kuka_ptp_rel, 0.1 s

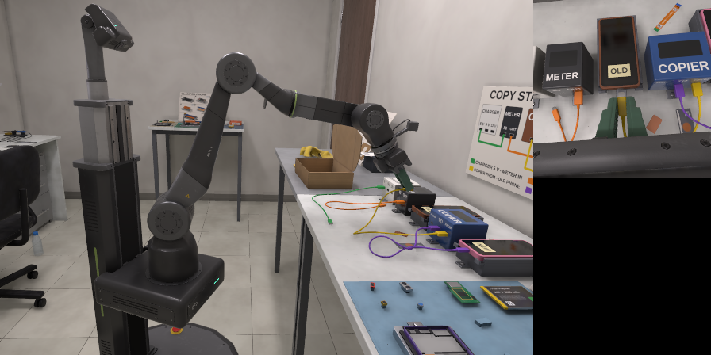R joints -25 31 67 -1 46 2, 685 217 122, 54 23 -81, 40 -92 0, 11. Torso joints 277. Base. Camera 596 -755 382, -31 91 -27, 94 33 4

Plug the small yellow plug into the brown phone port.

PTP_REL {A1 -0.12, A2 0.87, A3 0.83, A4 -0.15, A5 -1.70, A6 0.24}
GRIP(0.5)
